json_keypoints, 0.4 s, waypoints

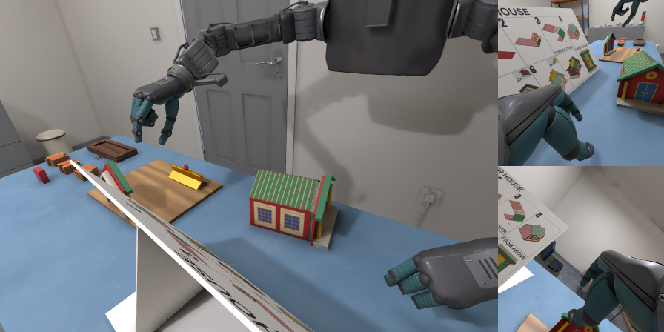R 703 -282 200, 44 -5 -89, 89 9 44, 28, tips 15 17 124, 15 76 125, 6 44 74, -10 40 66. L 649 221 60, -33 -33 -88, -71 71 0, 27, tips 15 -17 124, 15 -76 125, 6 -43 74, -10 -41 66. Base. Camera 979 186 397, -69 -53 -48, -59 81 -5
{"right": {"points": [649.9, -275.3, 307.1, 681.7, -283.9, 189.2, 724.7, -279.7, 210.4], "thumb": [15.0, 16.8, 124.3], "index": [14.7, 76.4, 124.9], "middle": [6.3, 43.5, 74.1], "ring": [-10.3, 39.8, 66.2]}, "left": {"points": [688.4, 261.0, 165.5, 631.8, 237.7, 59.6, 665.3, 204.4, 59.6], "thumb": [14.9, -17.5, 124.4], "index": [15.2, -75.9, 125.2], "middle": [6.2, -43.3, 74.0], "ring": [-9.9, -40.7, 65.8]}, "base": [0.0, 0.0, 0.000]}

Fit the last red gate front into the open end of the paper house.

{"right": {"points": [683.7, -371.1, 273.1, 726.1, -376.6, 158.3, 766.7, -382.0, 183.8], "thumb": [15.3, 16.9, 125.0], "index": [15.5, 76.7, 124.6], "middle": [6.3, 43.7, 73.8], "ring": [-10.3, 39.7, 66.3]}, "left": {"points": [688.5, 260.8, 165.1, 631.9, 237.6, 59.3, 665.5, 204.2, 59.2], "thumb": [14.7, -17.6, 124.4], "index": [15.8, -76.3, 125.0], "middle": [6.2, -43.4, 74.1], "ring": [-9.9, -40.7, 65.9]}}
